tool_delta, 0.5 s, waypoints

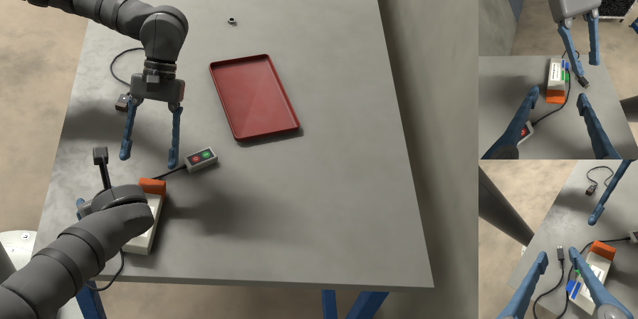R -206 972 592, -32 77 55, 86 0 51, 46. L -116 953 688, -10 74 -66, -98 5 21, 84. Camera 1056, 6 81 59, 100 -7 0

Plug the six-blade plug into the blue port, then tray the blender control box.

R495500511500500500500 L492497528501506490500
